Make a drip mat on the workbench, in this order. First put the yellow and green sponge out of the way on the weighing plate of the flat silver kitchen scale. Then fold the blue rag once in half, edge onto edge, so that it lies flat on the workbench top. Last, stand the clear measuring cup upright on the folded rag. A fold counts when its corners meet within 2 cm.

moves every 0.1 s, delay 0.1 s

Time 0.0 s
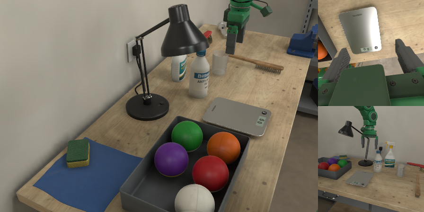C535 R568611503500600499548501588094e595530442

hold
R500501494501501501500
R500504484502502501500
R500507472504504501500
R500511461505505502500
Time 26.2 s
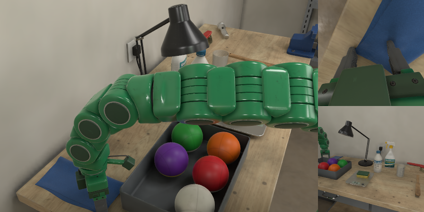C535 R462672392501600498471502596062e520576376

hold
R501501499
R501492499
R503479499499501500500
R509465500500503501500
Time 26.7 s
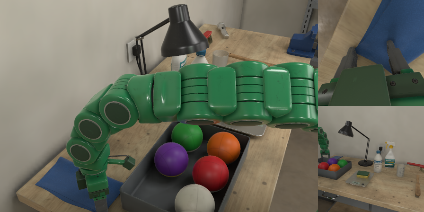C535 R462672392501600498471502596062e521575376

R517457501500506501504
R524462501500508502500
R529470501500510503500
R533477502500511503503
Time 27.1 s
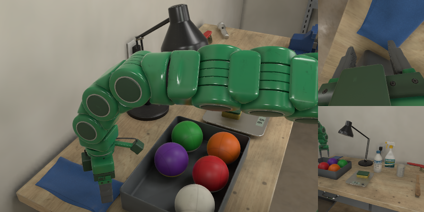C535 R467657392498600497476502597066e528563369

R536476502500512503500
R539476502501513504503e535481472
R544476505501515504500
R548477510501516504503
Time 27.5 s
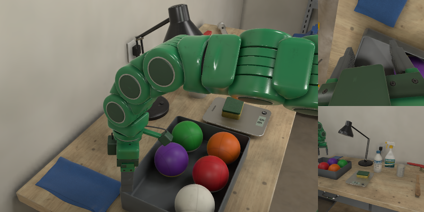C535 R484645392491600498495502600072e542553358

R550481514501515504500
R549483519502515503503
R548487525502514503500e531491492
R548491528502514502500
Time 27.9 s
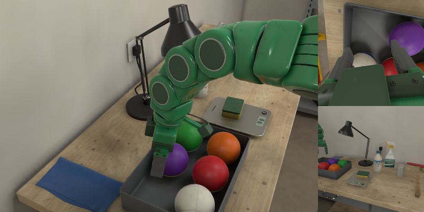C535 R504637397484599502517501598078e559545351

R547495531502513502500
R546498534502512502504
R544500537502511501500e517496512
R542500540503511501503
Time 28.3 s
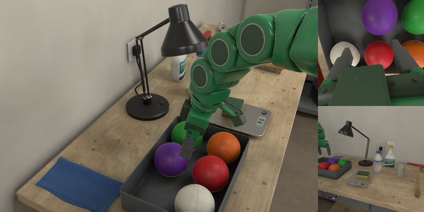C535 R524635409480598507535501594082e571541352

R540500541503511501500
R540502542502511500500
R538501545502511500500e506497527
R535501546502510500503e503498529
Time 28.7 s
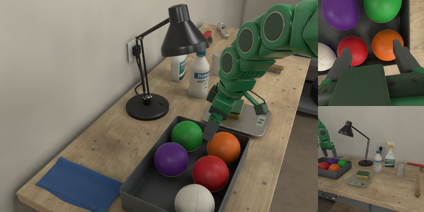C535 R542635426479597512549499587085e577538361

R533501547502510500500e502498533
R531501548501510499500
R529500550501510499500
R528500551501509499503
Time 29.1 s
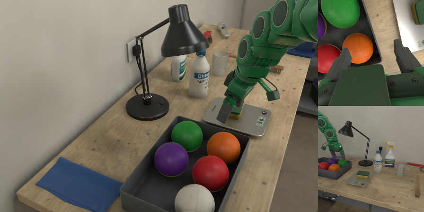C535 R556636445481597517562498579088e579537376

R526500551501509499500e499502542
R524500552501509498500
R522500553501509498500
R520501554501509499500
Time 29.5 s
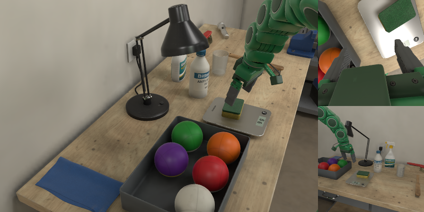C535 R567635467485597519571497570091e579537394

R517501554501509500500
R514501555501509500503e503509547
R512502555500509500500e503512548
R509502557501509500500e505513548
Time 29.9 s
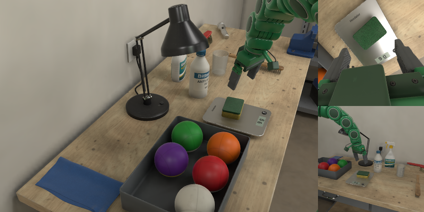C535 R574636490489597521580496560094e581540414

R507504557501509501500e508514549
R504503556501509501500e510515548
R501504556500509501500e512517549
R498504556500508502500e515518549
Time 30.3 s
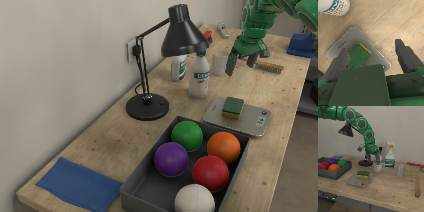C535 R578636513492597522587496549094e583546435

R498505553501508502500e518520547
R497504549501508502500
R496504544500507502500
R496503539500506502500
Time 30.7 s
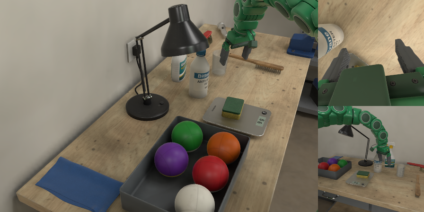C535 R578638533493597522592497539094e590554456

R497503535501505502500
R497504534501504502500e515518534
R495503535501504502500e511517534
R494507534500503501500e506520535
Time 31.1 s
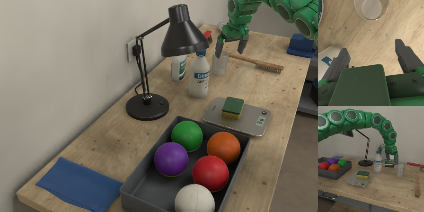C535 R576639551494597523595499531094e598562472

R494508532500502501500e502521532
R494508528501502501500e499520526
R495507520501501500500
R497504510
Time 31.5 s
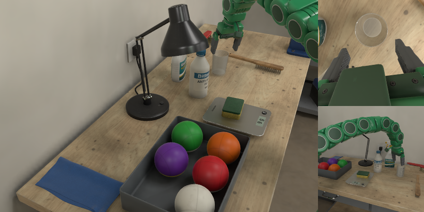C535 R574642565493597522596501527094e600571486

hold
hold
R501508504
R502517507
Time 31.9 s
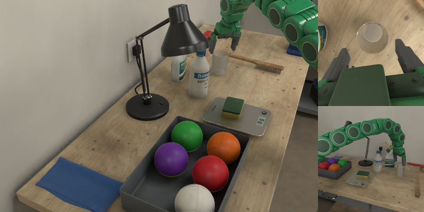C535 R573643567494597523596500527094e600574488

R501523508
R499525507500500500497
R498527506
R498526505501500500497
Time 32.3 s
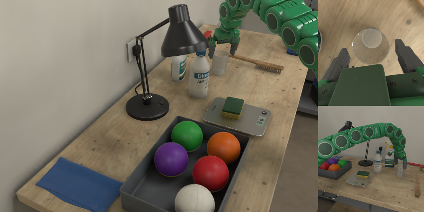C535 R574650570494597523596500527094e600580492

R498522505501500500497
R498516504500500500497
R499509503500500500497
R500502501500500500497
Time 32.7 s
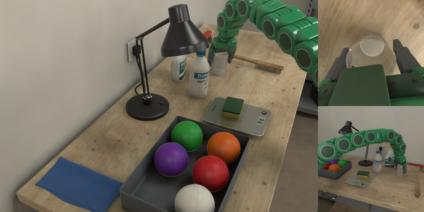C535 R573662573494597523596500527086e599586494

R500500500500500500497
R500499500500500500497
R500499500500500500497
R500500499500500500497
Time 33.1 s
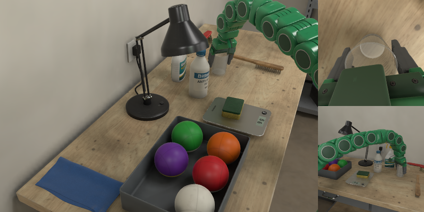C535 R573663573494597523596500527080e599587494

R500500499500500500497
R500499500500500500497
R500499500501500500497
hold
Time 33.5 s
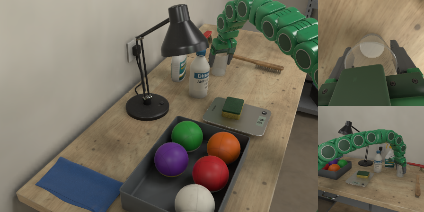C535 R573662573494597523596500527075e599587494

R500499500500500500497
R500498501
R500488499e504497499
R501476495500500500497
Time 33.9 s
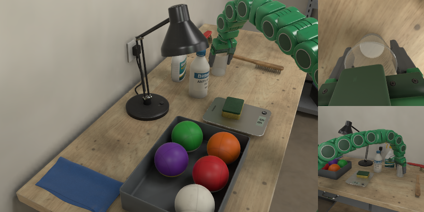C535 R573662573494597523596500527075e599586494

R502464488500499500500
R502458481
R502467475500498500500e501467475
R502479471500498500500
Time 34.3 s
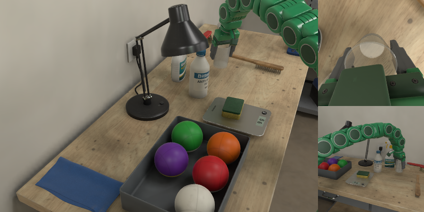C535 R573649568493597523596500528075e600576488

R502489469499497500500
R501489467499497500500
R501493465499497500500
R502493463499497500500
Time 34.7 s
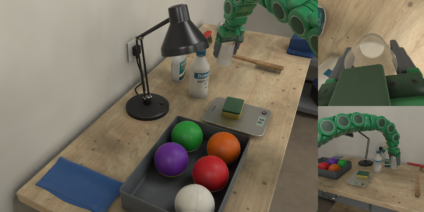C535 R574642555492597523595500532075e597563475

R502493460500497499500
R501493456500496499500
R501491451499495499500
R501491448499495499500
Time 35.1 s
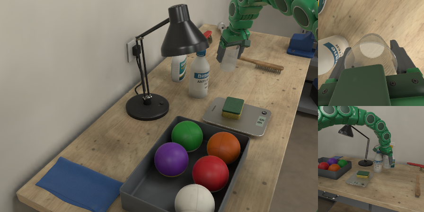C535 R574639537491597523593500537075e591552458

R500492445499495499500
R499491443499495499500e489481450
R497491444499495500500e490484450
R496490445499495500500e493484450
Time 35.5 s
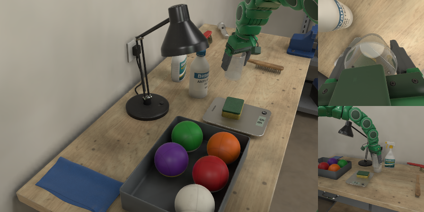C535 R573636514489597522590500543075e587542437

R494492444499495499500e495485451
R493492444499495499500e495487451
R492491445499495499500
R491492445498495499500
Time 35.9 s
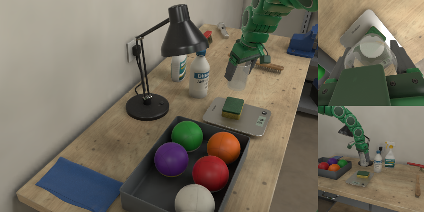C535 R571632490487597522587500550075e585536415

R489491445499495500500
R488493444499494500500
R486492445499494499500
R483492446499494499500e495500449
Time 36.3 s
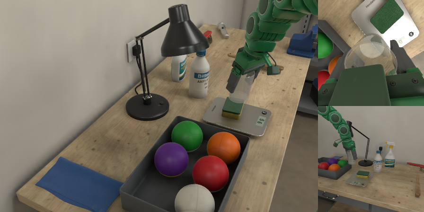C535 R566629467485597521583500556075e585532393

R479493447499494499500
R475493448499494500500
R471495451498493500500
R468495453499493499500
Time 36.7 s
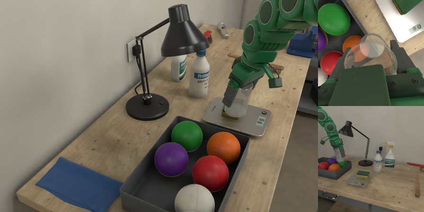C535 R559626447485597520578499562075e584532371

R463495456499493500500e491507464
R459496458499492500500e491505472
R455498462499492500500e490503481
R452498466499492500500e485504486
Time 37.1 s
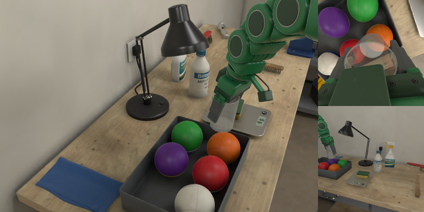C535 R543624425483597518571500571075e581535356

R449500470499492500500
R447503474499491500500
R446505478500491501500
R445506481500491501500
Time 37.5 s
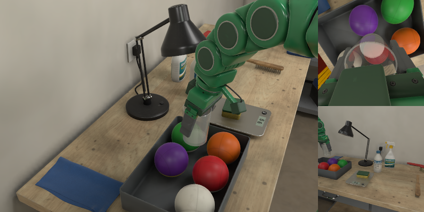C535 R522624413482597515562499578075e572537351

R444509486499491500500
R442512489499491500500
R444513493499491501500e464514516
R444515496499491501500
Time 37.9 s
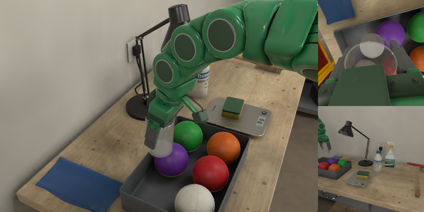C535 R499627407480597513552499585075e559541354

R444515498500491501500
R444518501500491501500
R445517502499491502500
R447517503499491501500
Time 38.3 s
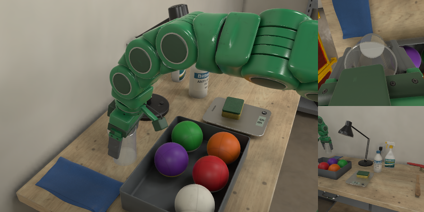C535 R478632407479597511542499591075e543548363

R451517503499492501500
R455516502499493501500
R459516502499493501500
R464521502500494502500
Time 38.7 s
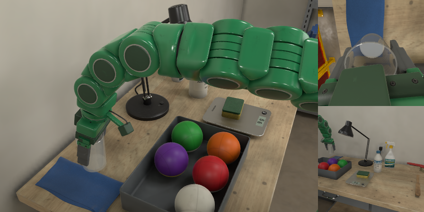C535 R455640409478597507531500595075e530557378

R472529502500496502500
R482535500499497501500
R492535500
R497530500
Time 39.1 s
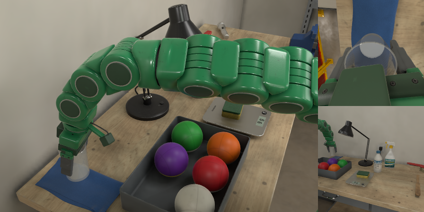C535 R443652410477597506524500597075e521568387

R500522500e498514500
R500512500
hold
hold
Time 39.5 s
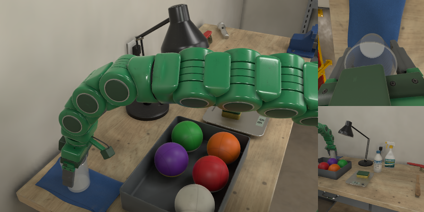C535 R443661410477597505524500597075e520574387

hold
R500501500
R500502500500500500513
hold
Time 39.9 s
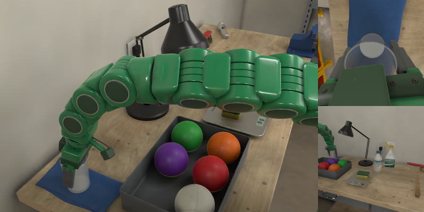C535 R443662410476597505524500597075e520574387

hold
hold
R500498500500500500503
R502490499
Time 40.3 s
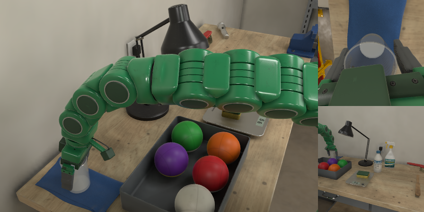C535 R443662410477597505524500597091e520574387

R504479499
R506468499
R508461498500500500503
R509455498
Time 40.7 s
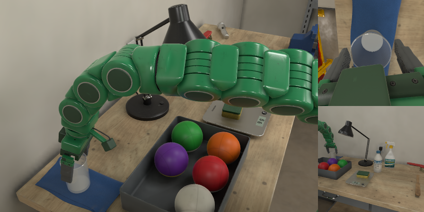C535 R445652409476597505524500597094e522569386

R509451499
R509450499
R510453498500500499500
R507462499
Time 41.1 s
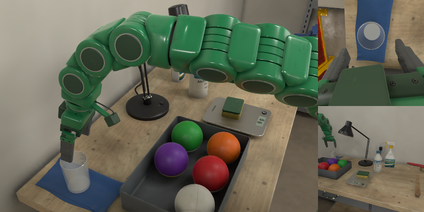C535 R448634408476597505524500597094e528557384

R504474499
R502487500
hold
R500499501
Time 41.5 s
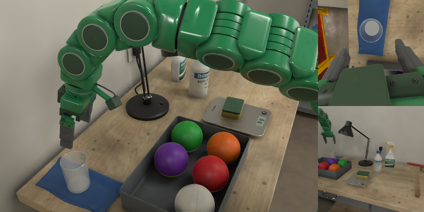C535 R450622408476597506524500597094e531551384

hold
hold
hold
hold
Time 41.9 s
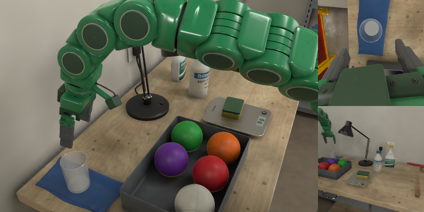C535 R450622408476597505524500597094e531551385

hold
hold
hold
hold
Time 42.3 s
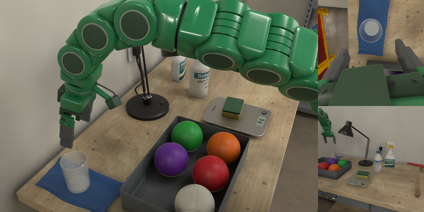C535 R450622408476597505524500597094e531551385

hold
hold
hold
hold
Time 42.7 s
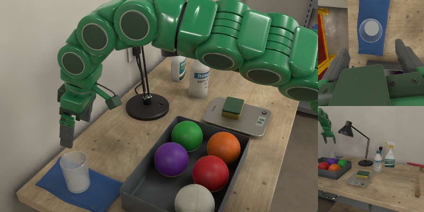C535 R450622408476597505524500597094e531551385

done
